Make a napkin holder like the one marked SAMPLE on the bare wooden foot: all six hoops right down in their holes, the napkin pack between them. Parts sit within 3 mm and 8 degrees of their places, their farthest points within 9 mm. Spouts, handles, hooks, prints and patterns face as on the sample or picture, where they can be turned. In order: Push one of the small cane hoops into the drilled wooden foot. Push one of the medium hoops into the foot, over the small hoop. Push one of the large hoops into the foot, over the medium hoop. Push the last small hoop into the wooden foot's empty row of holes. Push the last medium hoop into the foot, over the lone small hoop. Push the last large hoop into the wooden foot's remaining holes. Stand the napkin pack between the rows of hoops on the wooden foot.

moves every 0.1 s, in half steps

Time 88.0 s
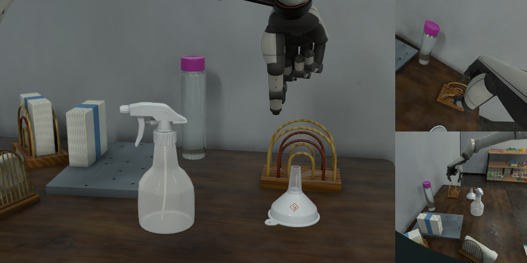C515 R537554505498600504526497596035t521528677i522607678m509561601r486557591l470556581e469469394

R402494530501498508500t500482500i500517500m499501505l501498504
R402492530501498508500t500486500i500513500r500500502l500500502
R404492529500498506500m500499503
R402492530501496508500i500502500
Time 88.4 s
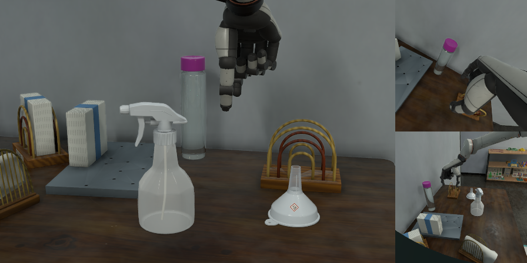C515 R515553512493600504525498597059t521512677i521622678m508562605r486557594l470555584e460464394

R404494529501496508500
R404492529501498508500t500499500
R404494529501498508500
R406492529501498508500
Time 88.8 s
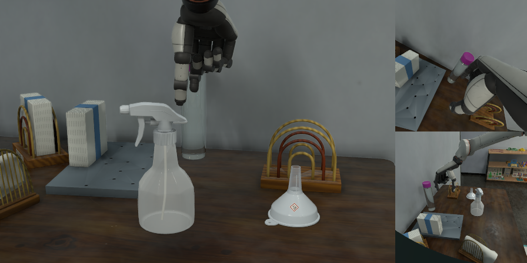C515 R494552519488599504523499597060t521511677i521622678m508562606r486557594l470555584e453462395

R404492529501498508500
R404492527503496508500
R406494527503496508500
R404492529503498508500
